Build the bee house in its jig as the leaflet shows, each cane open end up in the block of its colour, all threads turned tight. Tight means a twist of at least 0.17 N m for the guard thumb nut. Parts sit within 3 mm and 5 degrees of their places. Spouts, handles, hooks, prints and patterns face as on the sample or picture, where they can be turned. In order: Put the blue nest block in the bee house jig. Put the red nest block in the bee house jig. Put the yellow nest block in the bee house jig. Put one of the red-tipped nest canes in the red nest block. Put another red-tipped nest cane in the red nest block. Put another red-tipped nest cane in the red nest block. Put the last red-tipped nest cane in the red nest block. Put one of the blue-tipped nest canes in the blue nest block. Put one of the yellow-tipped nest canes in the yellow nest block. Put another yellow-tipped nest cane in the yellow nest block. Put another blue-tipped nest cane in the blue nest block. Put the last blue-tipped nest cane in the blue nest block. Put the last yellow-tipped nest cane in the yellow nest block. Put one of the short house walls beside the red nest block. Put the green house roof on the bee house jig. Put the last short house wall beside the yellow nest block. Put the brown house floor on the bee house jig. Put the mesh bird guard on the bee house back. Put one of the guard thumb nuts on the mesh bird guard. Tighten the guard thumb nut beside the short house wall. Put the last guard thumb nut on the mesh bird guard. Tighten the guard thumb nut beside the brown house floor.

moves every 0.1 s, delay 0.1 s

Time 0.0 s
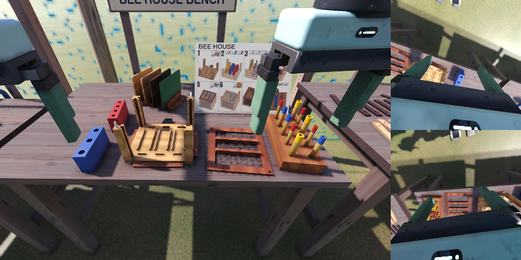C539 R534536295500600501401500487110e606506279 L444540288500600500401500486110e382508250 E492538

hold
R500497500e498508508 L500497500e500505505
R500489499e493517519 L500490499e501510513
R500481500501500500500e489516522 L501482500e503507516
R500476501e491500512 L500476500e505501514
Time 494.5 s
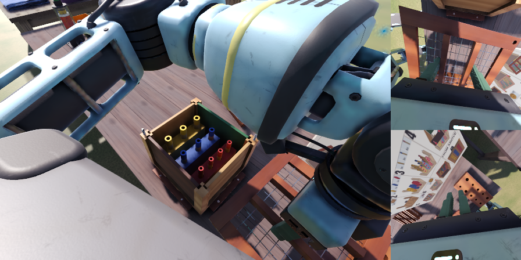C552 R618548255500600501503501400014e627515181 L537577265500600498581501559069e479525317 E529551

L488494517500517500500e484502509
L488495517500518500500
L486497519500518500500
L486498520500518500500
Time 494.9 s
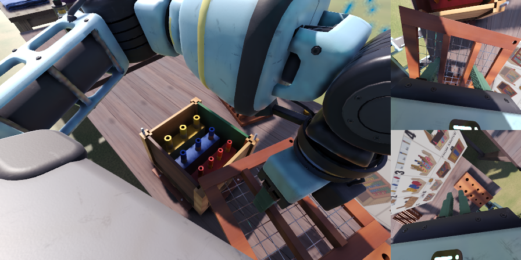C552 R617547254500600501503501400014e627515181 L532574271500600498592501538069e473525320 E529552

L486499521500518500500
L485499521500518500500
L484499521500517500500
L484499521500517500500
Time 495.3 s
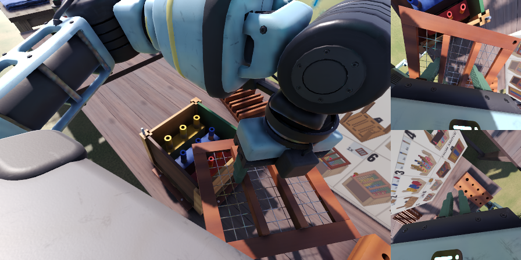C552 R617547254500600501503501400014e627515181 L526573280500600498599500512069e463528325 E529552

L485499522500518500500
L485498522500518500500e478503505
L485498521501518500500e479502504
L485499521501518500500e478503504
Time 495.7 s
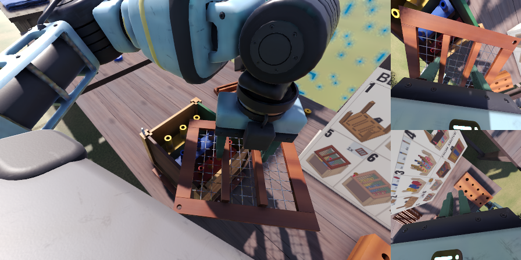C552 R618547254500600501503501400014e627515181 L518573291500600498598499481069e451531328 E529552

L485500520500518501500e480503503
L486499519500518501500
L488499518500518500500
L489499516500518500500
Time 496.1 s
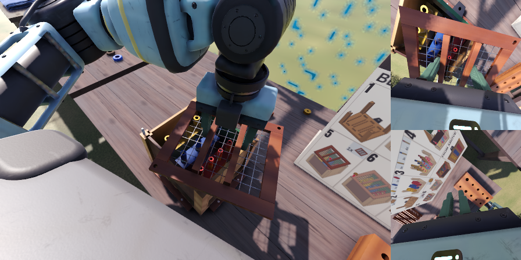C552 R618547254500600500503500400014e627515181 L513573298499600499591500459069e444532329 E529552

L490499515500517500500
L490499514500517500500
L490500514500517500500e484498500
L488502516500511500500e479492499
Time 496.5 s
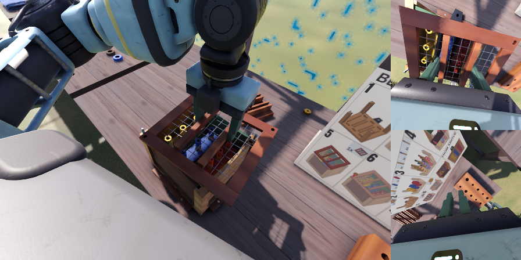C552 R618547254500600501503501400014e627515181 L508573305500600499577500436069e438534330 E529552

L487505517e479496499
L492508511e489500499
L498509504
L501506500
